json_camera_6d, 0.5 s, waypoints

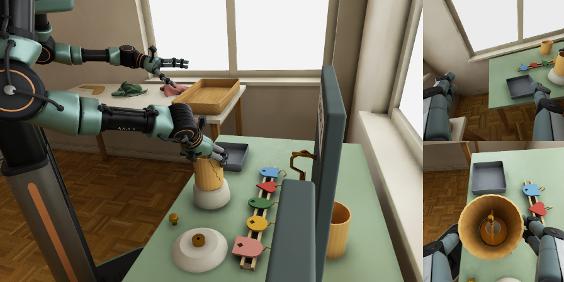R -11 56 845, 26 41 87, 95 7 -31, 82, tips 0 -54 145, 12 46 147, -12 46 146. L -138 -282 1159, 93 34 -11, -33 68 -66, 126, tips 0 75 145, 12 -74 147, -12 -74 147. Base. Camera 578, -8 -89 -45
{"right": {"position": [-0.011, 0.056, 0.845], "rotation": [0.192, -0.908, 0.371, 0.947, 0.072, -0.314], "gripper": 0.082, "thumb": [0.000, -0.054, 0.145], "index": [0.012, 0.046, 0.147], "middle": [-0.012, 0.046, 0.146]}, "left": {"position": [-0.138, -0.282, 1.159], "rotation": [0.143, -0.650, -0.747, -0.326, 0.681, -0.655], "gripper": 0.126, "thumb": [0.000, 0.075, 0.145], "index": [0.012, -0.074, 0.147], "middle": [-0.012, -0.074, 0.147]}, "base": [0.000, 0.000, 0.000]}

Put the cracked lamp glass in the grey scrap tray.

{"right": {"position": [-0.018, -0.030, 0.802], "rotation": [0.192, -0.909, 0.370, 0.946, 0.072, -0.315], "gripper": 0.067, "thumb": [0.000, -0.036, 0.145], "index": [0.012, 0.031, 0.146], "middle": [-0.012, 0.031, 0.145]}, "left": {"position": [-0.139, -0.282, 1.159], "rotation": [0.142, -0.650, -0.747, -0.326, 0.682, -0.655], "gripper": 0.126, "thumb": [0.000, 0.075, 0.145], "index": [0.012, -0.074, 0.147], "middle": [-0.012, -0.074, 0.147]}, "base": [0.000, 0.000, 0.000]}
